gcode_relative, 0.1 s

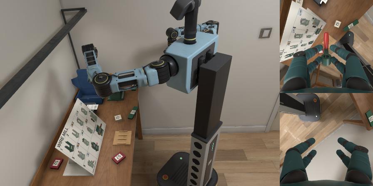R 330 -237 1141, 0 0 -100, 100 0 0, 55, tips 18 -35 131, 19 36 131, -19 35 131, -19 -36 131. L 486 332 1199, -10 3 -99, -25 -97 0, 16, tips 19 16 131, 19 -16 131, -19 -18 132, -19 18 132. Base. Camera -468 917 1897, 57 -56 -59, -74 -67 -8

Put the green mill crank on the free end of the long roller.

T1 G91 G1 X0.0 Y0.0 Z0.0 A0.0 B0.0 C0.0 S55.6
T2 G91 G1 X0.0 Y0.0 Z0.0 A0.0 B0.0 C0.0 S16.7
M100 (base) 20.3 -1.9 -3.2
